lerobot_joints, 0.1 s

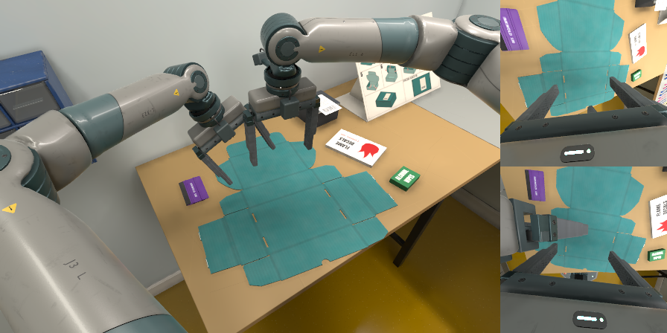R joints 96 10 -84 87 -84 97 -103, 606 35 227, 0 0 -100, 0 -100 0, 128. L joints 101 35 -104 90 -62 66 -124, 649 104 182, -6 -41 -91, 15 -90 40, 128. Torso joints 739. Base. Camera 141 252 692, 68 -20 -71, -34 -94 -6
{"right_j1.pos": 96.4, "right_j2.pos": 10.3, "right_j3.pos": -84.5, "right_j4.pos": 86.7, "right_j5.pos": -84.2, "right_j6.pos": 97.0, "right_j7.pos": -102.9, "right_grip.pos": 100, "left_j1.pos": 101.2, "left_j2.pos": 34.9, "left_j3.pos": -103.9, "left_j4.pos": 90.1, "left_j5.pos": -62.1, "left_j6.pos": 65.7, "left_j7.pos": -124.0, "left_grip.pos": 100, "t1.pos": 739.4, "forward.pos": 0.0, "left.pos": 0.0, "turn_left.pos": 0.0}

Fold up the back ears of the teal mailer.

{"right_j1.pos": 96.3, "right_j2.pos": 10.3, "right_j3.pos": -84.5, "right_j4.pos": 86.8, "right_j5.pos": -84.3, "right_j6.pos": 96.9, "right_j7.pos": -102.9, "right_grip.pos": 100, "left_j1.pos": 104.6, "left_j2.pos": 33.8, "left_j3.pos": -106.6, "left_j4.pos": 89.6, "left_j5.pos": -64.8, "left_j6.pos": 70.0, "left_j7.pos": -125.6, "left_grip.pos": 100, "t1.pos": 740.0, "forward.pos": 0.1, "left.pos": -0.1, "turn_left.pos": 0.0}
